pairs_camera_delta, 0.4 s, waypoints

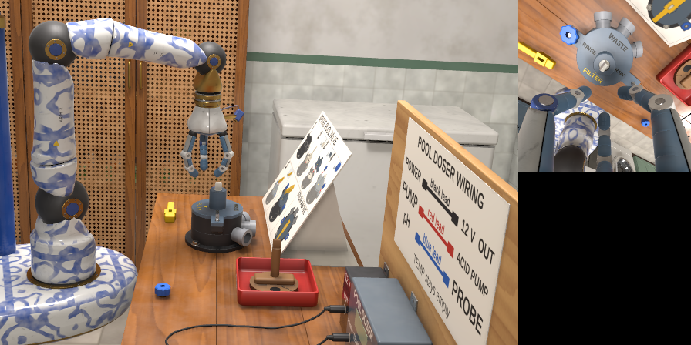R -122 -9 1611, -6 95 31, 18 32 -93, 42, tips 0 -29 147, 25 14 147, -25 14 147. Camera 1507, 6 -95 -30

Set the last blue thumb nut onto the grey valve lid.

position x=-36 y=+92 z=-115 rotation rx=+0.9 ry=-17.2 rz=-5.4 grip=+1 index index_x=+0 index_y=+1 index_z=+0 middle middle_x=+0 middle_y=+0 middle_z=+0
